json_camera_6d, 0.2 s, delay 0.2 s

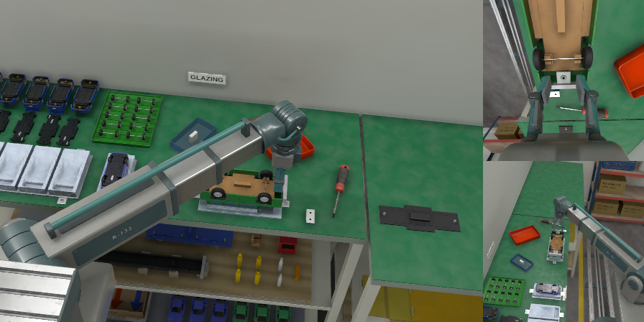R 100 50 1621, -6 67 74, 9 -74 67, 43. Base. Camera 1337, 5 -67 -74
{"arm": {"position": [0.100, 0.050, 1.621], "rotation": [-0.994, -0.105, 0.016, 0.089, -0.737, 0.670], "gripper": 0.043}, "base": [0.000, 0.000, 0.000]}

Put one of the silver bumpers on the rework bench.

{"arm": {"position": [0.099, 0.065, 1.637], "rotation": [-0.994, -0.105, 0.016, 0.089, -0.738, 0.669], "gripper": 0.043}, "base": [0.000, 0.000, 0.000]}
